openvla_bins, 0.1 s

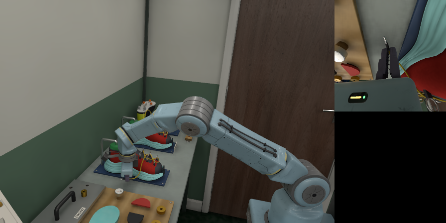R -166 272 989, -6 93 36, -12 -36 92, 4. Camera 630, 7 -94 -33

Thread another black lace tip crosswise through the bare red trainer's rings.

135 118 126 131 147 132 0
